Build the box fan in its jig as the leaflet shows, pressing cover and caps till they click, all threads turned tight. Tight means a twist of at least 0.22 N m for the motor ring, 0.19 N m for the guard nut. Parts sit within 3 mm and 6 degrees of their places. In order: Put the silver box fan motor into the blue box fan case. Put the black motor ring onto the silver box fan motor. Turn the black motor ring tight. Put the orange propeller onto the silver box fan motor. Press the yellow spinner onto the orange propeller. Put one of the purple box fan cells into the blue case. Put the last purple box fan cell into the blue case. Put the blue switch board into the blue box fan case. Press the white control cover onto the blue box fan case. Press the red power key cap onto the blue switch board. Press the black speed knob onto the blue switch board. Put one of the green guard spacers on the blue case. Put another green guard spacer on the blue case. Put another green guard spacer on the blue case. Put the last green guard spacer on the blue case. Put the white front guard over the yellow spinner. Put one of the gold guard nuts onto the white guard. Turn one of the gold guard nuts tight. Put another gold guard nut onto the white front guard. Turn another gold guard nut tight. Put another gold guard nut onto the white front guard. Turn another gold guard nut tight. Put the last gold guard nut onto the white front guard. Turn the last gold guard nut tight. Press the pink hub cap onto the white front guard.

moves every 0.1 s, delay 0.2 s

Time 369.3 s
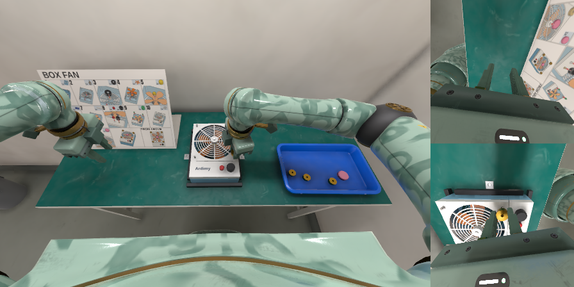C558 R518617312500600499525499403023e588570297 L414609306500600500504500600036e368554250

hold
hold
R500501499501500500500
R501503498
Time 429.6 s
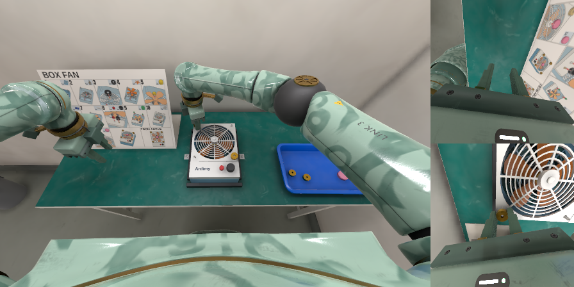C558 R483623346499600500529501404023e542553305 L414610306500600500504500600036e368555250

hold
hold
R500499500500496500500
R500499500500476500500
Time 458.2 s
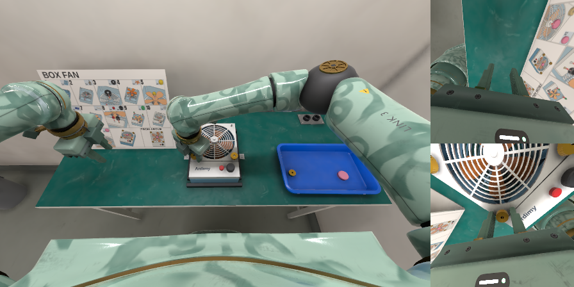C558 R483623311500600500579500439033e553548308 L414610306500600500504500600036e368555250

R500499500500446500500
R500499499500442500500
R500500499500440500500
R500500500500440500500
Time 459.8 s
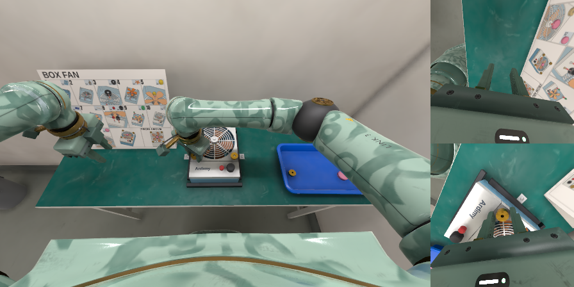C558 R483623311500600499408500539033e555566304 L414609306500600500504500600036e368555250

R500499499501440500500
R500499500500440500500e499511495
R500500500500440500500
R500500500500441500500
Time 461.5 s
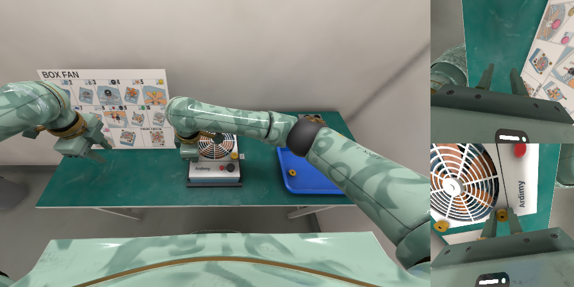C558 R483623311500600500502500400023e554574299 L414609306500600500504500600036e368554250

R500500500500537500500
R500500500500553500500
R500500500500559500500
R500500500500560500500e501493503
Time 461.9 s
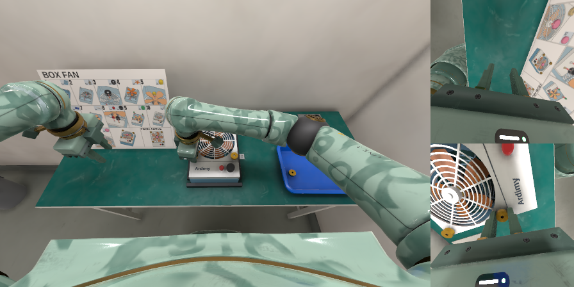C558 R483623311500600500467500406023e554572301 L414609306500600500504500600036e368554251

R500500500500560500500
R500500501500560500500
R501500501500559500500
R501500501500560500500
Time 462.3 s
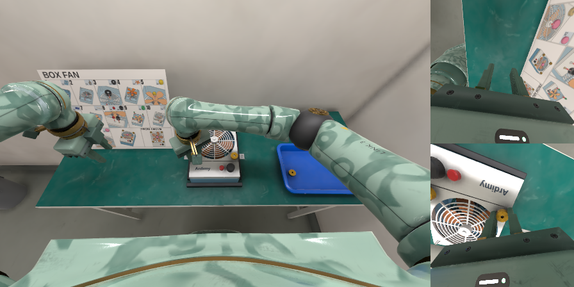C558 R483623311500600500405500468023e555569303 L414610306500600500504500600036e368555251

R501500501500560500500
R501500501500559500500e500493503
R501500501500560500500
R502500501500560500500
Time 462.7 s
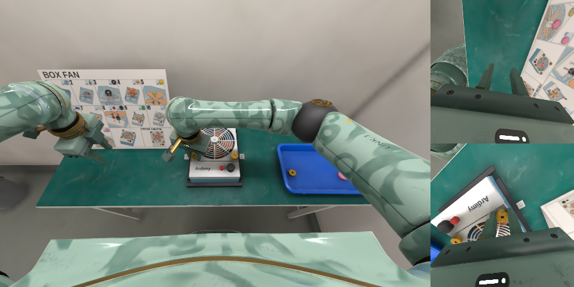C558 R483623311500600500416500554023e555565304 L414610306500600500504500600036e368555251

R502500501500560499500
R502500500500559499500
R502500500500560500500
R502500500500559500500e500492503
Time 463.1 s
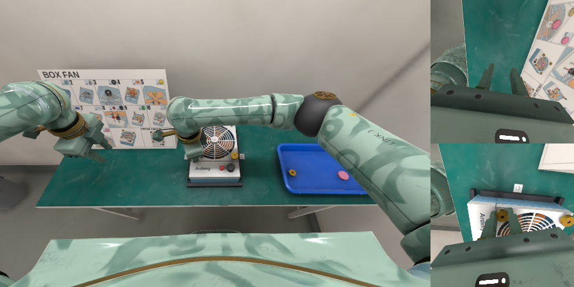C558 R483623311500600500490500599023e555560306 L414610306500600500504500600036e368555251

R502500500500560499500
R502500500500560499500
R502500500500560500500
R502500499500559500500
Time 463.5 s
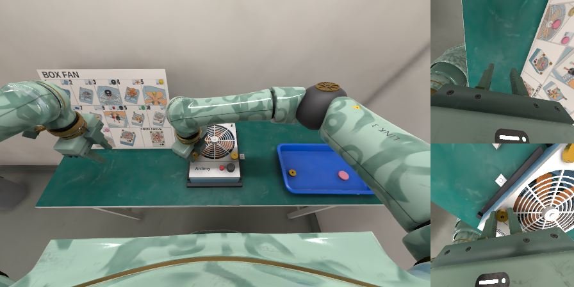C558 R483623311500600500572500570023e554556307 L414609306500600500504500600036e368554250

R502500499500559500500
R501500499500559500500e498491502
R501500499500559500500
R501500499500546500500
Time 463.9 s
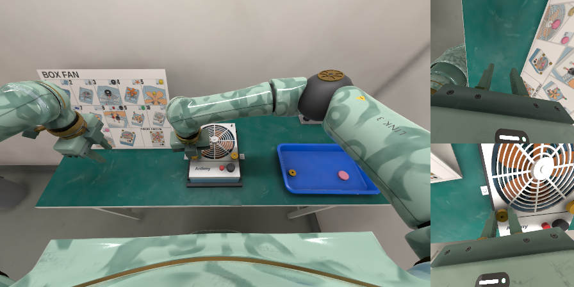C558 R483623311500600500599500488023e553551308 L414609306500600500504500600036e368555250

R501500499500522500500
hold
hold
R501500499500500500510
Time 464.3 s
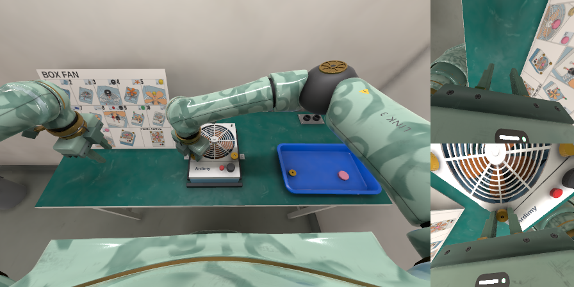C558 R483623311500600500579500439023e553548308 L414609306500600500504500600036e368554250

R501500499500500500509
hold
R500500500
R500500500500495500500
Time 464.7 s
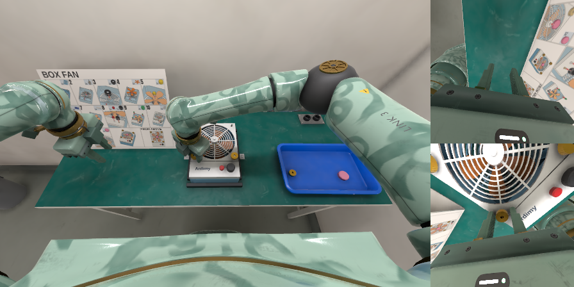C558 R483623311500600500579500438032e553548308 L414609306500600500504500600036e368554250

R500499500500475500500
R500499499500453500500
R500500499500442500500
R500500500500441500500
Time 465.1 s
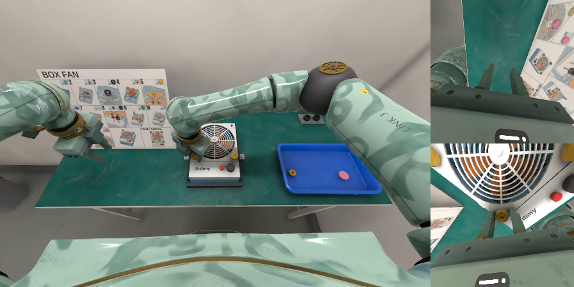C558 R483623311500600500592500461032e553550308 L414609306500600500504500600036e368554250

R500500500500441500500
R500500500500440500500e502514496
R500499500500441500500
R500500499500440500500
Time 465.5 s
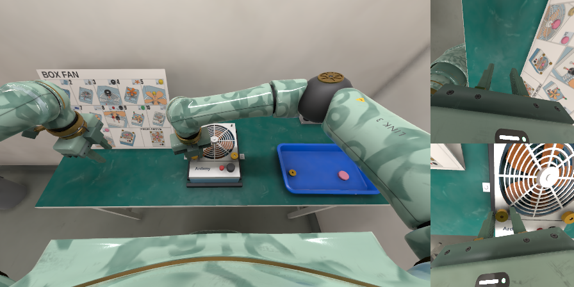C558 R483623311500600500588500547032e554556307 L414609306500600500504500600036e368554250

R500500499500440500500
R500499500501440500500
R500500500501441500500
R500500499500441500500e500512496
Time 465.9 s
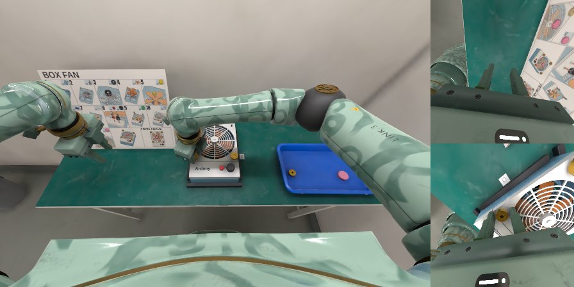C558 R483623311500600499518501598032e555560306 L414610306500600500504500600036e368555250

R500500499500441499500
R500499500501441500500
R500499500500440500500
R501500499500441500500
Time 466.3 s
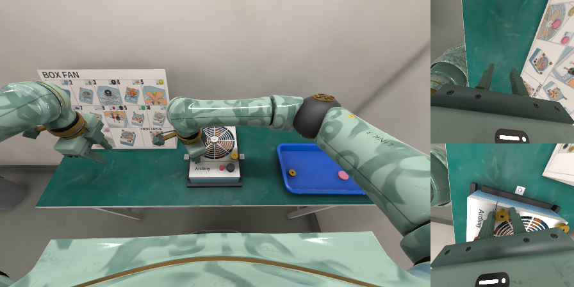C558 R483623311500600500434500575032e555565304 L414610306500600500504500600036e368555250

R500500499500440500500e500512495
R500500500500441500500
R500500499500441500500
R500499499500441500500
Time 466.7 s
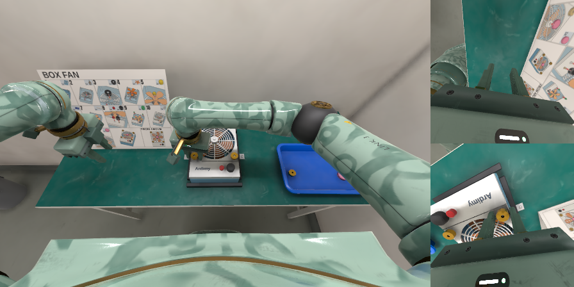C558 R483623311500600499400500495032e555569302 L414609306500600500504500600036e368555250

R500499500500440500500
R500500500500441500500
R500500499500440501500e500512494
R500499499500444501500
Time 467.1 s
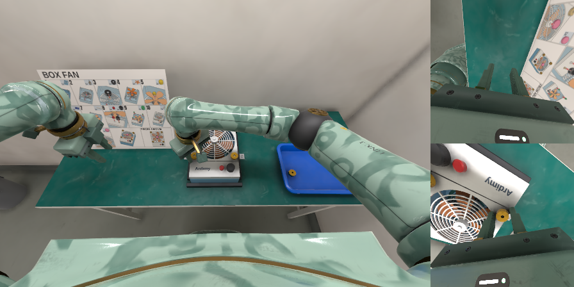C558 R483623311501600500441500419032e554572301 L414609306500600500504500600036e368554250

R501500500500465500500
R500500500
hold
hold
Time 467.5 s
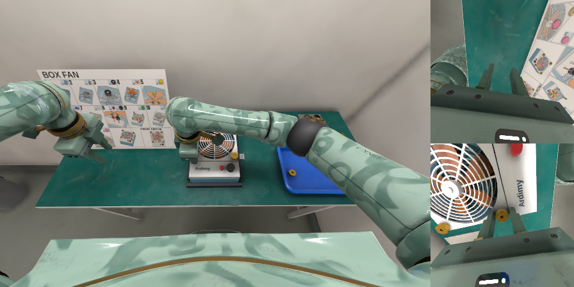C558 R483623311500600500502500400032e554574299 L414609306500600500504500600036e368554250

R500499500501500500468
hold
R500499500500500500500
hold
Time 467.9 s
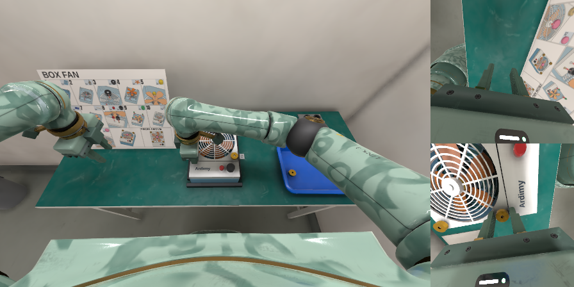C558 R483623311500600500502500400023e554574299 L414609306500600500504500600036e368554250

R501499500500504500500
R501500500500525500500
R501500500500547500500
R501500500500558500500
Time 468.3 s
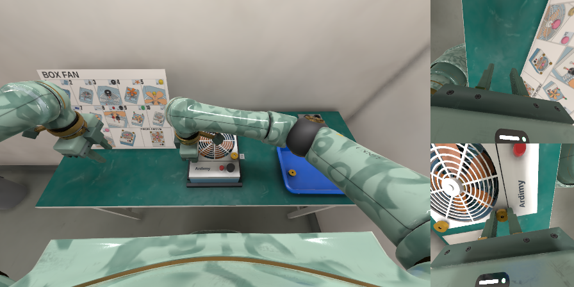C558 R483623311500600500495500400022e554574300 L414609306500600500504500600036e368554250

R501500500500560500500e501494503
R501500500500560500500
R501500500500559500500
R501500500500560500500
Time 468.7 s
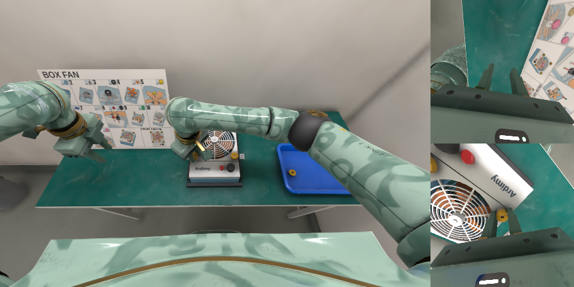C558 R483623311500600500422500438022e555571302 L414609306500600500504500600036e368555250

R501500500500560500500
R501500500500559500500
R501500500500560500500e501493503
R501500500500560500500
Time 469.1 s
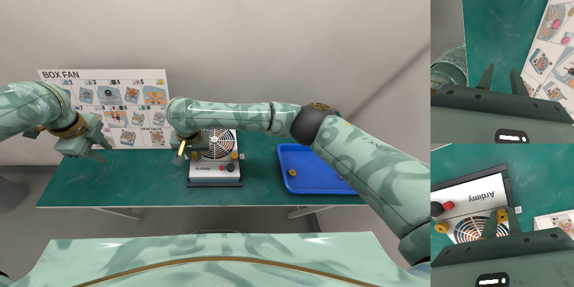C558 R483623311500600500403500523022e555566304 L414610306500600500504500600036e368555251

R501500500500560500500
R501500500500560500500
R501500500500559500500
R501500500500559500500
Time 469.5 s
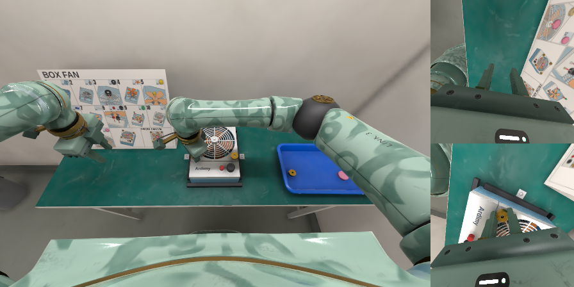C558 R483623311500600500458500591022e555562305 L414609306500600500504500600036e368555250

R501500500500560500500e500492503
R501500500500560500500
R501500500500560500500
R501500500500559500500
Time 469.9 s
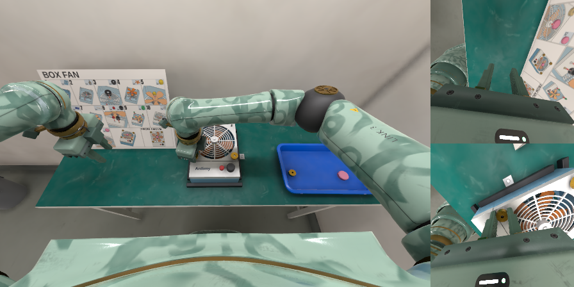C558 R483623311500600500544501590022e555558307 L414609306500600500504500600036e368554250

R501500500500559499500
R501500500500560500500
R501500500500560500500e499491502
R501500500500560500500
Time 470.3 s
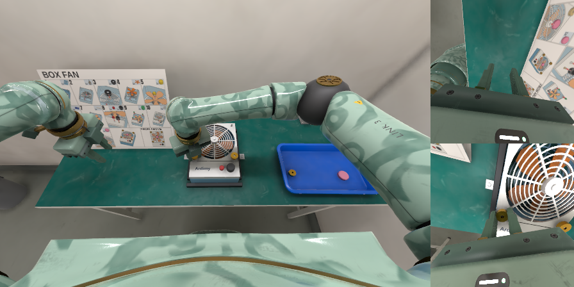C558 R483623311500600500598500521022e554553308 L414609306500600500504500600036e368554250

R501500500500556500500
R501500500500535500500
R501500500500512500500
hold
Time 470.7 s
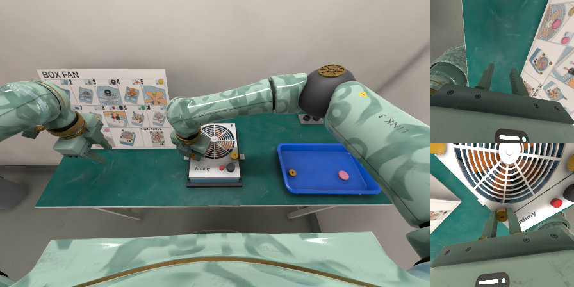C558 R483623311500600500582500442022e553549308 L414609306500600500504500600036e368554250

hold
R501500500500499500510
hold
hold
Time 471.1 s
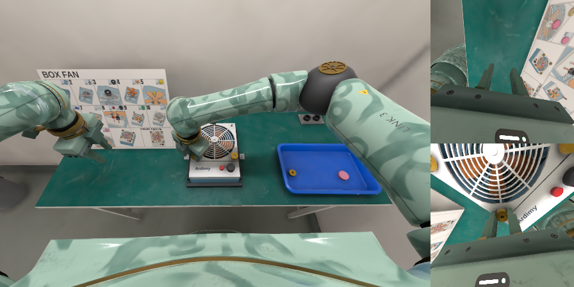C558 R483623311500600500579500439023e553549308 L414609306500600500504500600036e368554250

hold
R500500499500496500500
R500500499500476500500
R500500500500455500500
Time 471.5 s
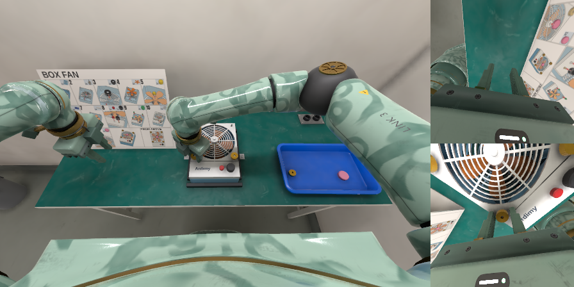C558 R483623311500600500581500441032e553549308 L414609306500600500504500600036e368554250

R500500500500445500500
R501500500500443500500
R500500499500444500500
R500500499500444500500e502513497
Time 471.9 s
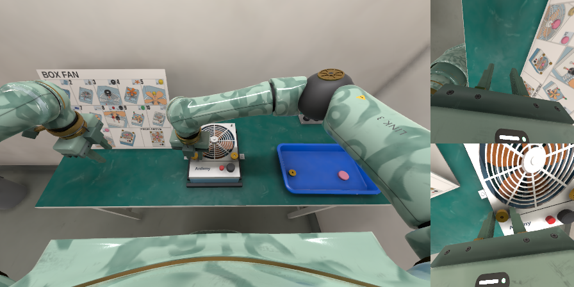C558 R483623311500600499599500512032e554553308 L414609306500600500504500600036e368554250

R500500500501443500500
R500500500501443500500
R500500499500443500500
R501500499500443500500
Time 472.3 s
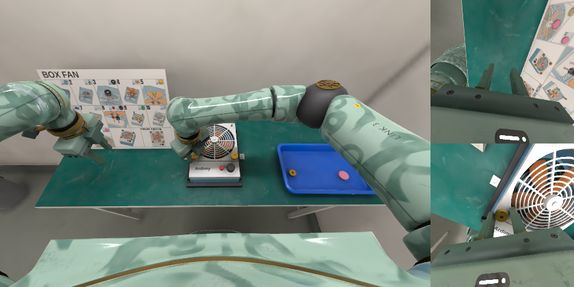C558 R483623311500600500556500583032e555558306 L414609306500600500504500600036e368554250

R500500499500443500500
R500500500500443499500e500513495
R500500500500443500500
R501500500501444500500
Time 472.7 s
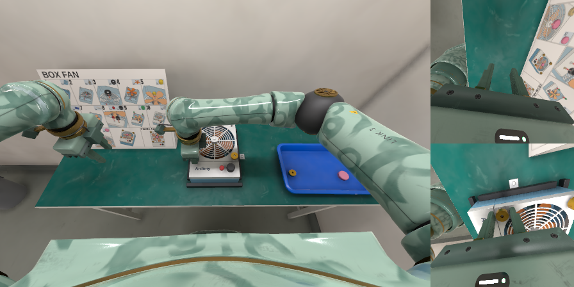C558 R483623311500600499474501596032e555562305 L414609306500600500504500600036e368554250

R500500499501443500500
R500500499500443500500
R500500500500443500500
R500500500501444500500
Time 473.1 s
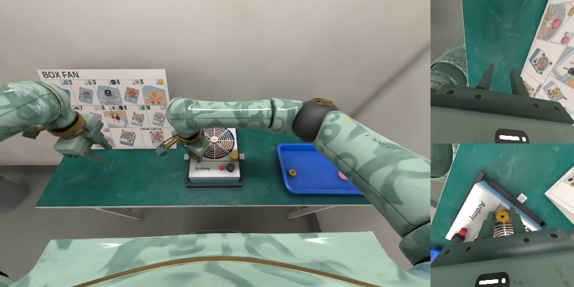C558 R483623311500600499410500543032e555566304 L414609306500600500504500600036e368554250

R500500500501443500500
R500500499500443500500e499510495
R500500499500443500500
R500500499500447500500
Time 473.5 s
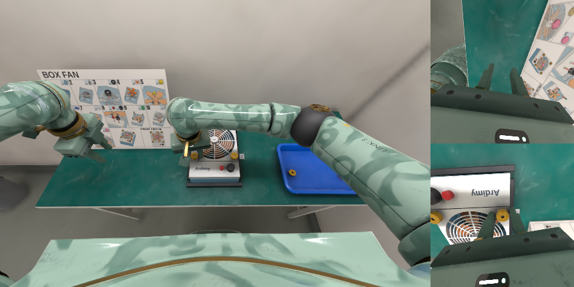C558 R483623311500600500408500461032e555570302 L414609306500600500504500600036e368554250

R500500499500466500500
R501500500500488500500
hold
hold
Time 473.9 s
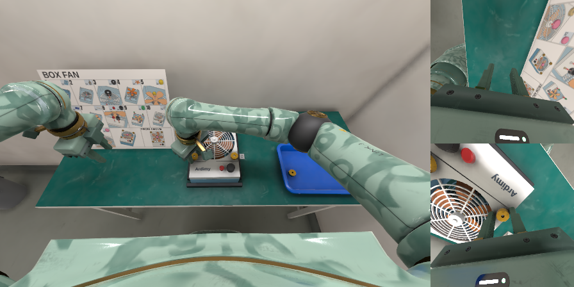C558 R483623311500600500439500421032e555572301 L414609306500600500504500600036e368555250

R500500500500500500468
hold
hold
hold
